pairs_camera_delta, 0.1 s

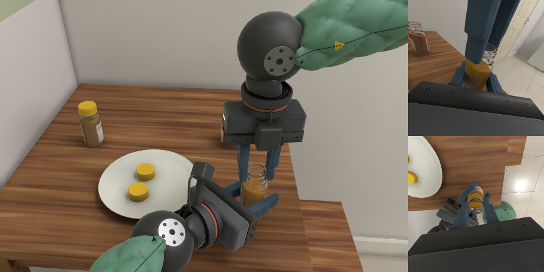R 84 57 575, -1 81 59, 100 -4 7, 32. L 97 98 618, 74 -23 63, 65 45 -61, 41. Camera 1266, 1 -81 -59

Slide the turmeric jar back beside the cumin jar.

R: position x=+0 y=+0 z=+0 rotation rx=+0.0 ry=+0.1 rz=-0.1 grip=-32 | L: position x=+0 y=+0 z=+0 rotation rx=-0.1 ry=+0.0 rz=+0.0 grip=+29
